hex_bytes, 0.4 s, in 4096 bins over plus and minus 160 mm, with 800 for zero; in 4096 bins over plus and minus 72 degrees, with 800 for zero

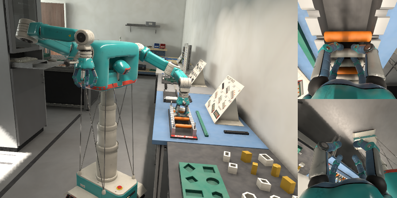R -278 256 1075, 0 100 -1, -2 1 100, 42, tips 0 -28 123, 28 0 123, 0 27 123, -28 0 123. L 239 507 1440, 0 100 0, -75 0 -67, 29, tips 0 21 122, 21 0 122, 0 -21 122, -21 0 122. Base. Camera 559, 2 27 96, 100 -6 0

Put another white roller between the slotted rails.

800800800800800800AA48008008008008008008008008008008008008027FC821800800800E3480081F80E8278008088007D28117D980080D800800800
